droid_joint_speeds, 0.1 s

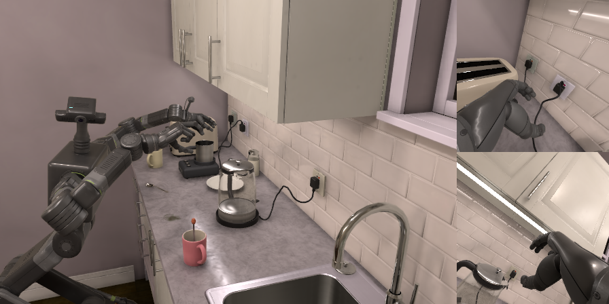R joints 140 73 -94 125 -132 42 -116, 503 -222 356, 82 26 -51, 48 16 86, 60, tips 15 9 124, 24 84 126, 6 84 125, -10 40 66, -22 39 60. L joints 112 77 -81 105 45 -76 124, 579 489 202, 81 -14 -58, -19 -98 -2, 62, tips 15 -8 124, 24 -85 126, 6 -85 126, -10 -40 66, -22 -39 59. Torso joints 203. Base. Camera 535 -1590 800, 6 94 -33, 100 -6 0

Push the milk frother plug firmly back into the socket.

[0.00, 0.00, 0.00, 0.00, 0.00, 0.00, 0.00, 0.37, 0.000, 0.000, 0.000, 0.000, 0.000, 0.000, 0.000, 0.000, 0.000, 0.000, 0.000, 0.000, 0.000, 0.000, 0.000, -0.20, -0.65, -0.02, -0.84, -0.42, -0.22, 0.53, 0.36, 0.000, 0.000, 0.000, 0.000, 0.000, 0.000, 0.000, 0.000, 0.000, 0.000, 0.000, 0.000, 0.000, 0.000, 0.000, 0.000, 0.000, 0.000, 0.00]
